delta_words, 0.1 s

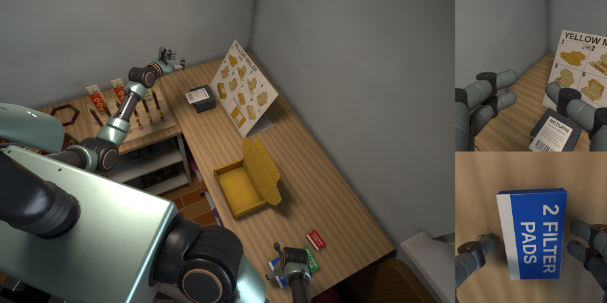R 247 1062 79, 2 100 -7, 91 1 42, 74, tips 0 -46 146, 12 46 146, -12 44 147. L -187 727 882, 42 31 85, 87 14 -48, 28, tips 0 23 146, 12 -22 146, -12 -22 146. Base. Camera 1082, 3 86 50, 100 -4 0

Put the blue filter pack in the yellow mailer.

R right 1 down 1 tipaway 0 close 1t500501500i500499500m500501500 L right 0 tipaway 0 close 1t500499500i500500500m500501500 B500500500
